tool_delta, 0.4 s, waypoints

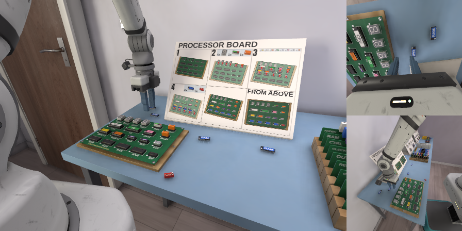R -105 266 637, 0 100 -1, 47 1 88, 29. Base. Camera 324, -3 44 90, 100 6 0

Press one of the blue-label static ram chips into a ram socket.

R503531516499500501500
